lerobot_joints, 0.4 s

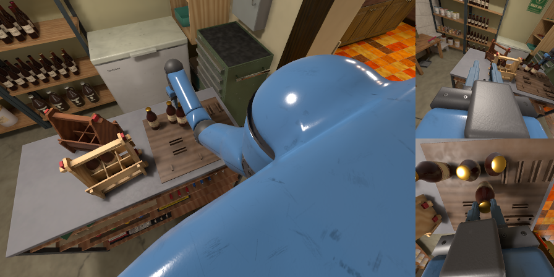R joints 19 38 70 0 -104 -5, 631 -410 211, 8 -2 -100, -24 -97 0, 28. L joints 96 -6 143 100 -109 -40, 271 401 445, 96 -24 -13, -24 -97 5, 26. Torso joints 826. Base. Camera 80 -52 878, 37 -39 -84, -72 -69 0
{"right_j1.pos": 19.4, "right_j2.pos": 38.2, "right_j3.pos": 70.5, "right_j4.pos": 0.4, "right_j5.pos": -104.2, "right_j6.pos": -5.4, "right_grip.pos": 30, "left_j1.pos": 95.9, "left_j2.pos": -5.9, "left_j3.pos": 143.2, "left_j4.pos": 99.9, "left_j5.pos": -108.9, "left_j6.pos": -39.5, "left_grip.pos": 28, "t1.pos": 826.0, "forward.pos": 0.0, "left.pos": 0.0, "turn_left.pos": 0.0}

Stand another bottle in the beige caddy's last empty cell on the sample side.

{"right_j1.pos": 10.6, "right_j2.pos": 41.1, "right_j3.pos": 72.5, "right_j4.pos": 0.4, "right_j5.pos": -109.9, "right_j6.pos": 3.0, "right_grip.pos": 1, "left_j1.pos": 96.1, "left_j2.pos": -5.9, "left_j3.pos": 143.2, "left_j4.pos": 100.0, "left_j5.pos": -109.0, "left_j6.pos": -39.6, "left_grip.pos": 28, "t1.pos": 826.3, "forward.pos": 0.0, "left.pos": 0.2, "turn_left.pos": 0.0}
